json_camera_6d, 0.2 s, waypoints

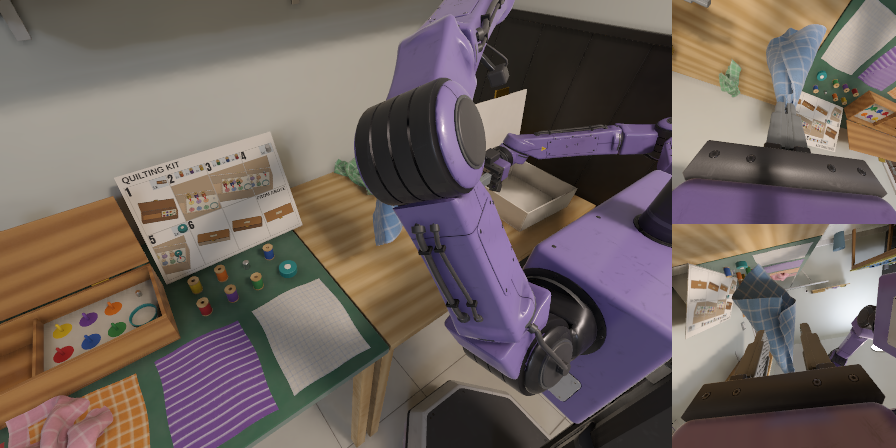R 327 -104 861, -82 50 -28, 56 55 -62, 44. L 148 -213 632, -26 52 81, -67 50 -54, 2. Base. Camera 717, -2 -74 -67
{"right": {"position": [0.327, -0.104, 0.861], "rotation": [0.159, 0.666, 0.729, 0.556, 0.549, -0.623], "gripper": 0.044}, "left": {"position": [0.148, -0.213, 0.632], "rotation": [0.690, 0.690, -0.219, -0.675, 0.503, -0.540], "gripper": 0.002}, "base": [0.000, 0.000, 0.000]}

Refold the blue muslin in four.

{"right": {"position": [0.256, -0.093, 0.836], "rotation": [0.133, 0.673, 0.728, 0.620, 0.517, -0.591], "gripper": 0.038}, "left": {"position": [0.147, -0.212, 0.632], "rotation": [0.681, 0.698, -0.221, -0.684, 0.499, -0.532], "gripper": 0.002}, "base": [0.000, 0.000, 0.000]}
